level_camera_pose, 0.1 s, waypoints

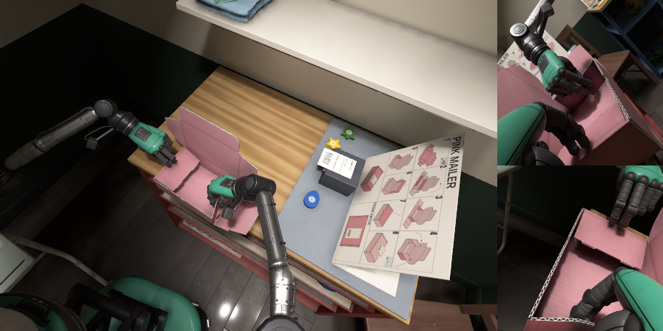R -55 754 291, -13 98 -15, -79 -1 61, 0, tips 13 39 123, 23 49 124, 8 55 126, -10 43 56, -20 35 67. L -230 714 423, 30 95 -1, -82 26 51, 34, tips 15 -22 124, 24 -71 125, 6 -71 125, -10 -40 66, -22 -39 59. Base. Camera 1640, 5 87 50, 100 -6 0
R486689323487598485421499561000t500500500i500500500m500500500r500500500l500500500 L442679356530595499418526551034t500500500i500500500m500500500r500500500l500500500 B500500500

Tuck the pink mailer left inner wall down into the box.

R486689323487598484421499561001t506520492i498495497m498490495r500499501l501500501 L443684356523596517415511552035i500497501r500500499l500501500 B500500499
